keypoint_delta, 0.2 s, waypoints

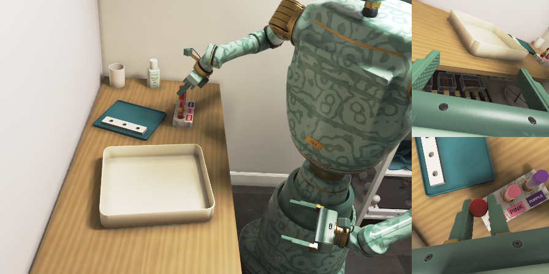R -25 748 1301, -52 83 19, 35 0 94, 21. L 305 805 729, -94 7 33, 32 -19 93, 110. Camera 904, 5 59 80, 100 -9 0

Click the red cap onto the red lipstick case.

R524505499504501506501501497 L500500500
